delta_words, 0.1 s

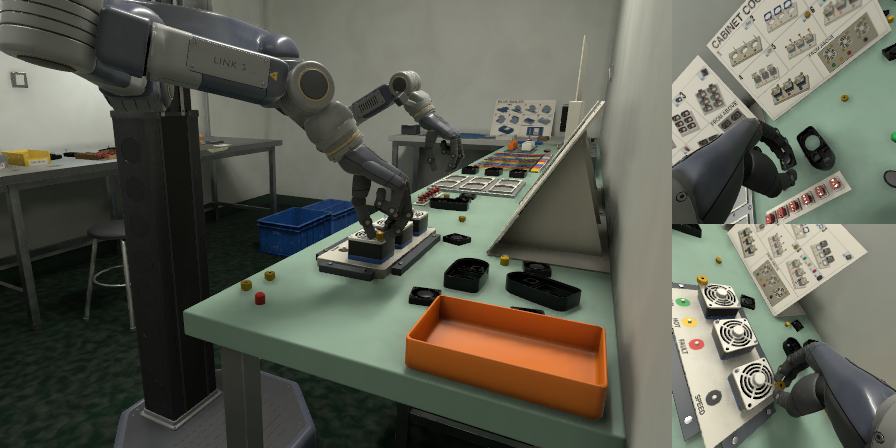R 68 197 696, 0 100 -1, 99 0 10, 7, tips 16 36 124, 24 58 125, 7 58 125, -10 43 56, -22 42 51. L 275 169 1209, 0 100 0, -88 0 47, 23, tips 15 -28 124, 24 -66 126, 6 -66 126, -10 -40 66, -21 -39 59. Base. Camera 267, 0 26 97, 100 0 0

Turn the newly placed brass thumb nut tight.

R up 1 away 2 cw 18 close 7t502508498i499495498m500496498r500500500l501500500 L right 0 close 1t501499500i500500500m500500500r500500500l500500500 B500500500
